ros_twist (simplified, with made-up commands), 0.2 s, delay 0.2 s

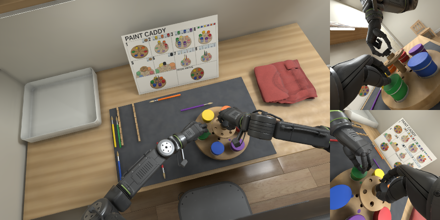R 410 -68 138, -1 -1 -100, 93 36 -1, 25, tips 14 20 104, 20 58 106, 5 58 105, -9 36 47, -18 35 43. L 416 17 86, 22 -53 -82, -31 76 -58, 3, tips 13 -33 104, 20 -48 105, 5 -48 105, -8 -34 55, -18 -33 50. Base. Camera 195 154 894, 40 0 -91, -22 -97 -9

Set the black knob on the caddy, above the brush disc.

right_twist: {linear: {x: 0.001, y: -0.004, z: 0.001}, angular: {x: -0.24, y: 0.22, z: 1.88}}
right_gripper: {position: 0.041}
right_thumb: {thumb_x: -0.004, thumb_y: -0.013, thumb_z: 0.000}
right_index: {index_x: 0.000, index_y: 0.013, index_z: 0.000}
right_middle: {middle_x: 0.001, middle_y: 0.015, middle_z: 0.000}
right_ring: {ring_x: 0.000, ring_y: -0.002, ring_z: 0.021}
right_little: {little_x: 0.000, little_y: -0.001, little_z: 0.011}
left_twist: {linear: {x: 0.000, y: 0.000, z: 0.000}, angular: {x: 0.00, y: 0.00, z: 0.00}}
left_gripper: {position: 0.032}
left_thumb: {thumb_x: -0.005, thumb_y: 0.001, thumb_z: -0.003}
left_index: {index_x: 0.000, index_y: 0.000, index_z: 0.000}
left_middle: {middle_x: 0.000, middle_y: 0.000, middle_z: 0.000}
left_ring: {ring_x: 0.000, ring_y: 0.000, ring_z: 0.000}
left_little: {little_x: 0.000, little_y: 0.000, little_z: 0.000}
cmd_vel: {linear: {x: 0.000, y: 0.000}, angular: {z: 0.00}}
